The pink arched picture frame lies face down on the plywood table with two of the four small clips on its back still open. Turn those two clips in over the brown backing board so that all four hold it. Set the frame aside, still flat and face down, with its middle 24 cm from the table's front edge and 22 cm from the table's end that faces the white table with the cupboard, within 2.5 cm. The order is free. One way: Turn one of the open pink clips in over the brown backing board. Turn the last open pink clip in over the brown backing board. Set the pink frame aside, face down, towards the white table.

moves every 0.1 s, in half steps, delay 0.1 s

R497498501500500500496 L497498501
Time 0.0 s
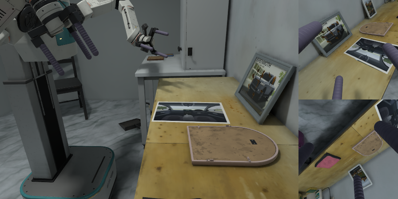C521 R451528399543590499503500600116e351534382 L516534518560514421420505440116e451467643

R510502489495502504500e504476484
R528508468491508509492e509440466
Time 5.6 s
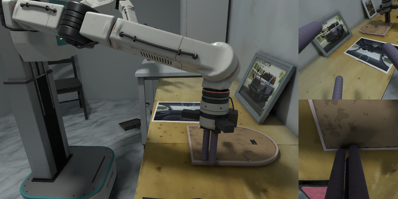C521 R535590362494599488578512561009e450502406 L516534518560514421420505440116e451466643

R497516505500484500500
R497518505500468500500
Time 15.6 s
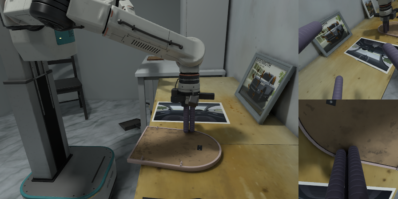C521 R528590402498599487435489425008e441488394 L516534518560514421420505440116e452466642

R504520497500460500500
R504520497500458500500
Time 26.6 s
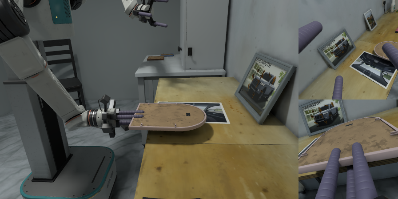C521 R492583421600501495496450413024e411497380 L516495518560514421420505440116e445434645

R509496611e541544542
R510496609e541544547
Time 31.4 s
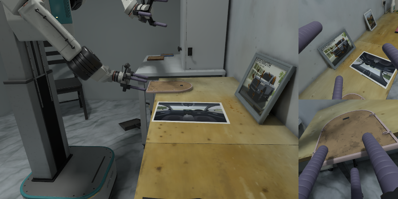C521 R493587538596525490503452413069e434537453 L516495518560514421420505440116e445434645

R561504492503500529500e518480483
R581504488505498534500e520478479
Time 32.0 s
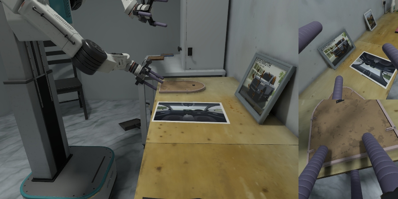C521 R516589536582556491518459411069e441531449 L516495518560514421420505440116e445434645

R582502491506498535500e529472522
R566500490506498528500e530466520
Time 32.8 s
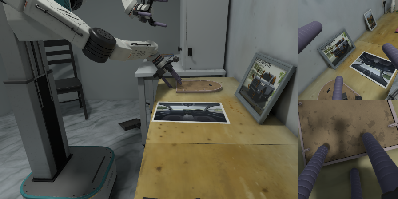C521 R538590534561579494530470410069e450521454 L516495518560514421420505440116e445434645

R460472499500500500519e517472477
R452458488498500499500
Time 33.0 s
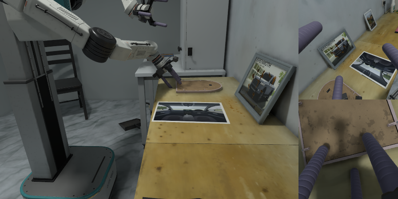C521 R536589534561579494530470409069e450520453 L516495518560514421420505440116e445434645

R448450475498500499536
R446444469
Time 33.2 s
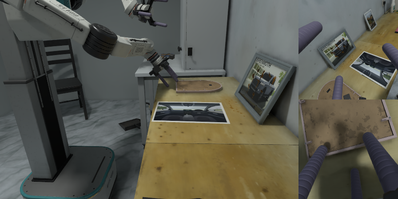C521 R531585533562579493530469410081e452517449 L516495518560514421420505440116e445434645

R452444468500500500510e505476453
R460454472e502482462
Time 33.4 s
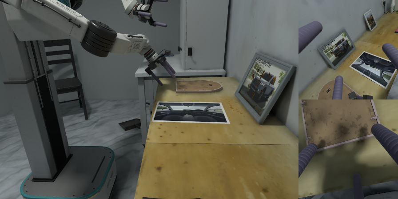C521 R525579530562578494530469410105e453513442 L516495518560514421420505440116e445434645

R470466480499502502500e501486476
R483480489
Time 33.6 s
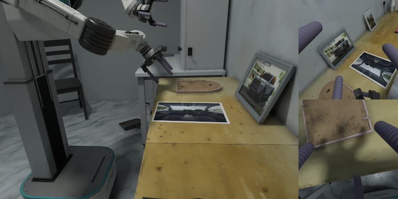C521 R521574527562578494530469410116e453511437 L516495518560514421420505440116e445434645

hold
hold
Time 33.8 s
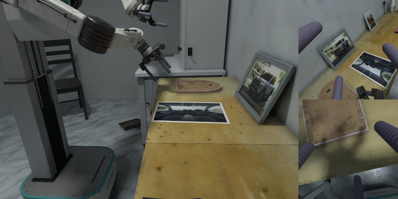C521 R519571526561579493530469410116e453510436 L516495518560514421420505440116e445434645

hold
hold
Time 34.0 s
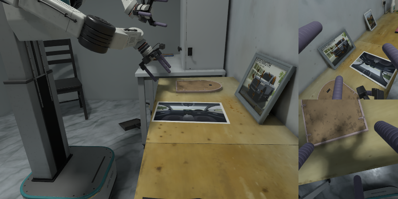C521 R519571526561579493530469410116e453510436 L516495518560514421420505440116e445434645

hold
hold
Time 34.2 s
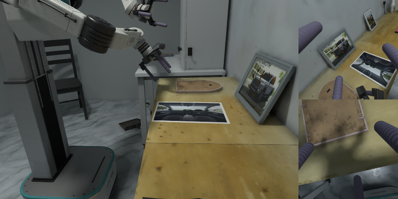C521 R519571526561579493530469410116e453510436 L516495518560514421420505440116e445434645

hold
hold
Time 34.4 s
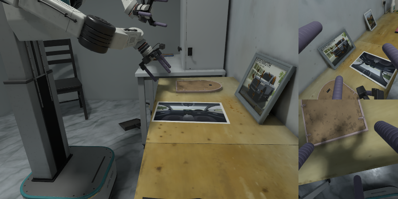C521 R519571526561579493530469410116e453510436 L516495518560514421420505440116e445434645

hold
hold
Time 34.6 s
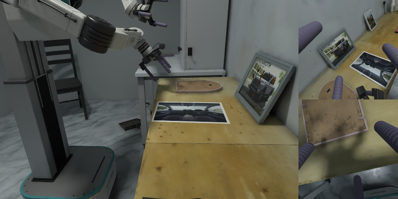C521 R519571526561579493530469410116e453510436 L516495518560514421420505440116e445434645

done
